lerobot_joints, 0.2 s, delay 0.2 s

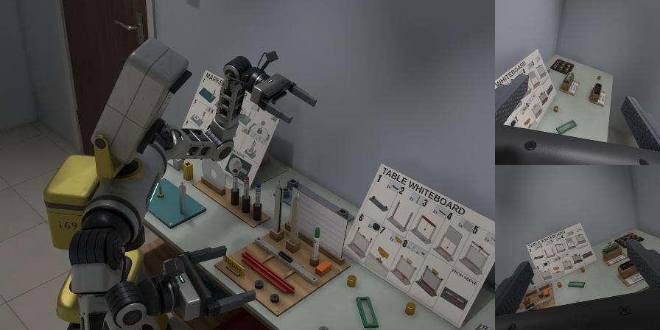R joints 12 39 52 139 -83 82 2, 344 -298 480, 81 58 -7, 57 -82 -10, 110. L joints 38 49 23 126 -101 88 8, 428 302 512, 85 -46 -25, -47 -88 2, 110. Torso joints 443. Base. Camera 468 -1180 1310, -10 83 -55, 99 13 2
{"right_j1.pos": 12.3, "right_j2.pos": 38.9, "right_j3.pos": 52.3, "right_j4.pos": 139.1, "right_j5.pos": -83.5, "right_j6.pos": 82.4, "right_j7.pos": 2.3, "right_grip.pos": 100, "left_j1.pos": 38.2, "left_j2.pos": 49.0, "left_j3.pos": 22.9, "left_j4.pos": 126.3, "left_j5.pos": -100.7, "left_j6.pos": 87.9, "left_j7.pos": 8.1, "left_grip.pos": 100, "t1.pos": 442.6, "forward.pos": 0.0, "left.pos": 0.0, "turn_left.pos": 0.0}

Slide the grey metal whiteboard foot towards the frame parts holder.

{"right_j1.pos": 12.3, "right_j2.pos": 38.9, "right_j3.pos": 52.3, "right_j4.pos": 139.1, "right_j5.pos": -83.5, "right_j6.pos": 82.4, "right_j7.pos": 2.3, "right_grip.pos": 100, "left_j1.pos": 24.2, "left_j2.pos": 49.4, "left_j3.pos": 28.2, "left_j4.pos": 125.5, "left_j5.pos": -114.2, "left_j6.pos": 88.5, "left_j7.pos": 6.8, "left_grip.pos": 100, "t1.pos": 442.6, "forward.pos": -0.1, "left.pos": 0.0, "turn_left.pos": 0.0}
